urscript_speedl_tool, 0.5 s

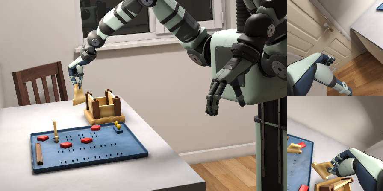R -287 353 1865, -2 100 -1, -88 -1 47, 5, tips 12 30 105, 18 47 106, 2 47 107, -8 34 55. L 177 287 1104, 0 100 0, 86 0 50, 81, tips 13 10 103, 18 -89 104, 3 -89 105, -11 -90 102. Base. Camera 554, -1 22 98, 100 7 0

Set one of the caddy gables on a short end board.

speedl(in_tool([-0.150, -0.029, -0.028, -0.01, 0.00, 0.91]), a=5) # right
rq_move(255) # right
set_thumb([0.000, 0.000, 0.000]) # right
set_index([0.000, 0.000, 0.000]) # right
set_middle([0.000, 0.000, 0.000]) # right
set_ring([0.000, 0.000, 0.000]) # right
speedl(in_tool([0.000, 0.000, 0.000, 0.00, 0.00, 0.00]), a=5) # left
rq_move(0) # left
set_thumb([0.000, 0.000, 0.000]) # left
set_index([0.000, 0.000, 0.000]) # left
set_middle([0.000, 0.000, 0.000]) # left
set_ring([0.000, 0.000, 0.000]) # left
set_base([0.000, 0.000, 0.000])
